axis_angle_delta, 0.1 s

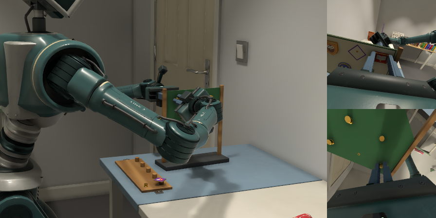R 479 -11 233, 2 100 0, -76 2 -65, 10. L 480 21 234, -2 -100 0, -100 2 0, 35. Base. Camera -292 -1390 522, 45 87 -20, 89 -46 1

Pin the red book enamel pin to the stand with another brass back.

right position: 0.0 0.3 -0.1; rotation: -0.32 0.52 -0.79 0.1; gripper: 0.0
left position: 0.0 0.0 0.0; rotation: -0.21 0.36 -0.91 0.2; gripper: 0.0
base: 0.0 0.0 0.0
